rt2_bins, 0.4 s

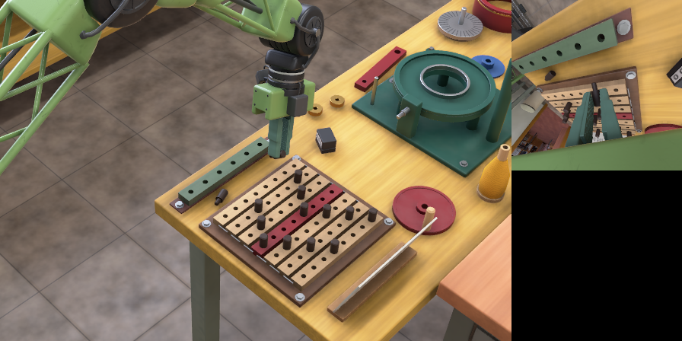R 934 -69 51, -31 -23 -93, 95 -12 -29, 13. Camera 75 -783 1134, 53 47 -71, 69 -72 4

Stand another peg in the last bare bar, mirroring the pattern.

0 133 121 131 70 130 125 255
